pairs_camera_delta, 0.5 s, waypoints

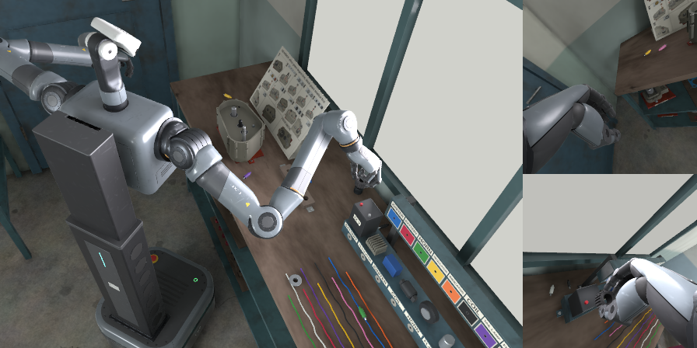R 314 14 1362, -4 67 74, 89 37 -28, 26, tips 16 24 124, 25 67 125, 6 66 125, -14 43 56. L -573 -410 1839, -4 66 75, -59 59 -55, 22, tips 17 -27 124, 25 -66 124, 6 -66 125, -13 -40 66. Base. Camera 1303, 5 -66 -75

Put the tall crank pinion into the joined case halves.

R: position x=-83 y=-115 z=+137 rotation rx=+1.7 ry=-16.3 rz=-17.9 grip=-14 thumb thumb_x=+1 thumb_y=+14 thumb_z=-3 index index_x=-1 index_y=-7 index_z=-2 middle middle_x=+0 middle_y=-5 middle_z=-1 ring ring_x=+0 ring_y=+0 ring_z=+0 | L: position x=+0 y=+0 z=+0 rotation rx=+0.0 ry=+0.0 rz=+0.0 grip=+1 thumb thumb_x=+1 thumb_y=+1 thumb_z=-1 index index_x=+0 index_y=+0 index_z=+0 middle middle_x=+0 middle_y=+0 middle_z=+0 ring ring_x=+0 ring_y=+0 ring_z=-1 | base forward=+0 left=+0 turn_left=+0.0
